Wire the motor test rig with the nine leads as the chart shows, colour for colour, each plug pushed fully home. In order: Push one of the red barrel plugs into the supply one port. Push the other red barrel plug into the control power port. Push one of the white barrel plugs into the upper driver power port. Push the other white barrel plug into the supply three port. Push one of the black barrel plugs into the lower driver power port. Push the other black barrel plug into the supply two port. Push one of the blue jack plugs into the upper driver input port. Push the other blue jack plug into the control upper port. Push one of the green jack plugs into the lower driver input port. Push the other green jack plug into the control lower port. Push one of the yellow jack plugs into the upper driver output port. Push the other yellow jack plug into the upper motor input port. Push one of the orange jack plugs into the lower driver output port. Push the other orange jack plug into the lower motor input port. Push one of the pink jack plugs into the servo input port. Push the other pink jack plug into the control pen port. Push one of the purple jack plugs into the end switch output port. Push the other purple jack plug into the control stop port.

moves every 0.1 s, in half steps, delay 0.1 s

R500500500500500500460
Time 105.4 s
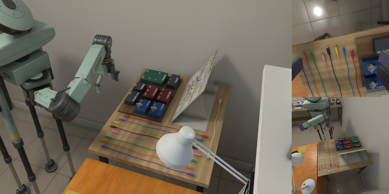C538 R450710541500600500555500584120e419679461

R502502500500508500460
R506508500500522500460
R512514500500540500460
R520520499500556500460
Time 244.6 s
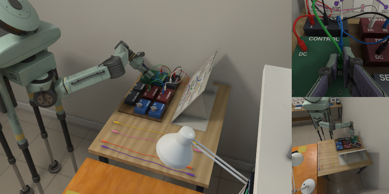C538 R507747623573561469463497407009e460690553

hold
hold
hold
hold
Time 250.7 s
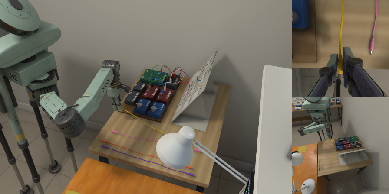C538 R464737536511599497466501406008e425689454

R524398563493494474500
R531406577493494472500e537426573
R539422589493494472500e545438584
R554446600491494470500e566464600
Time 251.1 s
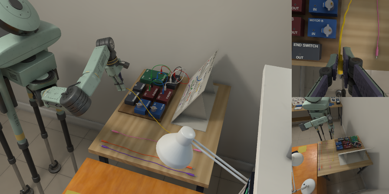C538 R469714549530595493470503405008e432672467

R562476602491494470500e568486602
R575502591493494470500e565512592
R591522575493494468500e553518576
R600542546491494468500e534516551
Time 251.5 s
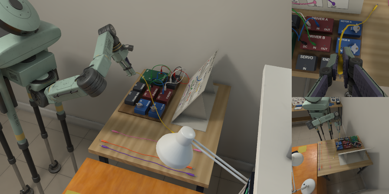C538 R483707571549586488475501403008e446668488

R603554522491494468500e531536525
R604560498493494470500e532560505
R603562482491496474500e522552493
R593566477491496478500
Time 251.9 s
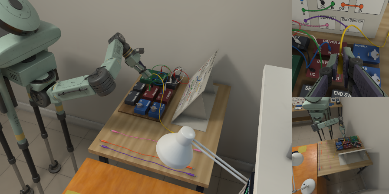C538 R505717577567572485478500402008e453675496

R573566477495496482500
R553566482498498488500
R542566486
R530560493
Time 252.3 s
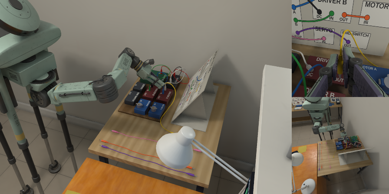C538 R521731573576562483480498402008e456683495

R520550495
R510530496
hold
hold
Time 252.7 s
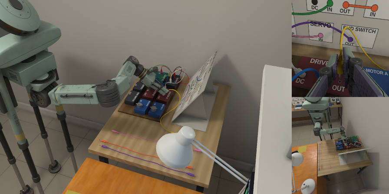C538 R526741572577562483480498402008e458689495

R500502500
hold
hold
hold
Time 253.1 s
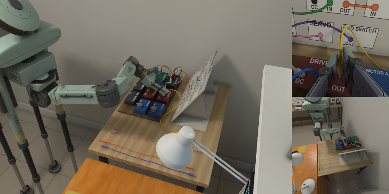C538 R526741572577562483480498402008e458689495

R498512500
R496522502
R496522502
R498514502500500498500
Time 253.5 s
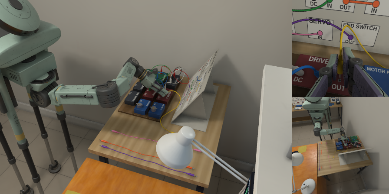C538 R526744572577562483480498402008e458690495

R498510500
R500508500
R496506502
R490502504
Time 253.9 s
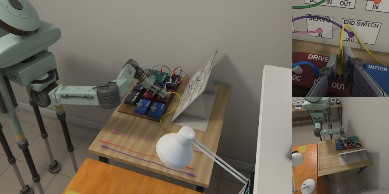C538 R526746572577561483480498402009e459691495

R488498504
R486498505
hold
hold
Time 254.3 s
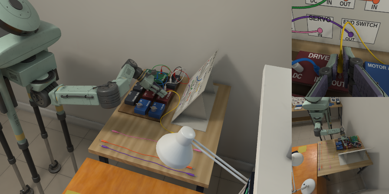C538 R524745572578560483480498402009e459691496

hold
hold
R488500504
R480500505
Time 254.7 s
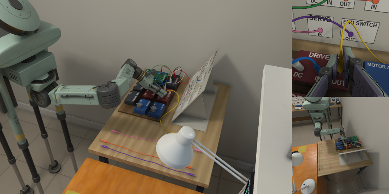C538 R524745572578560483480498402009e459691496

R476500507
R480504507
R488508504
R494512504
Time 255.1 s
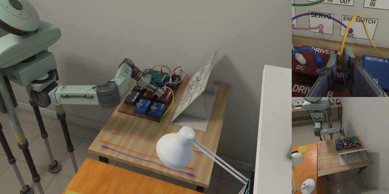C538 R520745573578561483480498402009e458690496

R498514502
R500516500
R500520500
R500522500
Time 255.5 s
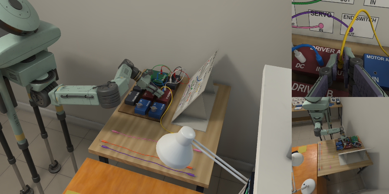C538 R520746573578560483480498402009e459691496

R500522500
hold
hold
hold
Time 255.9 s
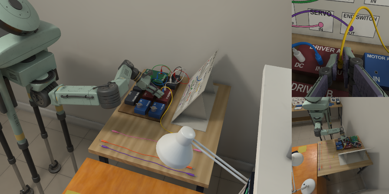C538 R520747573578560483480498402009e459692496

hold
hold
hold
hold
